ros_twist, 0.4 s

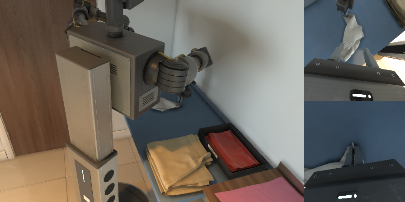R 584 -23 16, 1 6 -100, -5 -100 -6, 5. L 467 201 235, 8 -52 -85, -99 -15 0, 59. Base. Camera -611 -678 924, 67 49 -56, 62 -78 5

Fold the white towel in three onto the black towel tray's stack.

right_twist: {linear: {x: -0.001, y: -0.001, z: 0.087}, angular: {x: 0.02, y: 0.00, z: -0.11}}
right_gripper: {position: 0.006}
left_twist: {linear: {x: 0.000, y: 0.000, z: 0.000}, angular: {x: 0.00, y: 0.00, z: 0.00}}
left_gripper: {position: 0.059}
cmd_vel: {linear: {x: 0.000, y: 0.000}, angular: {z: 0.000}}
